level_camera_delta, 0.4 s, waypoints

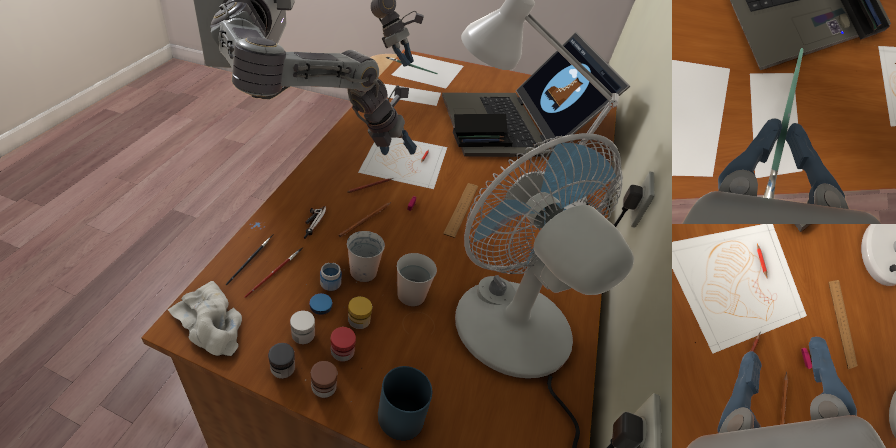R 154 629 941, 45 87 21, 84 -33 -43, 54. L 233 638 1443, 47 82 -33, -58 0 -81, 6. Base. Camera 749, 1 68 73, 100 -1 0

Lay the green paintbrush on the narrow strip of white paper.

R502501502500500500468 L501566500500475500501
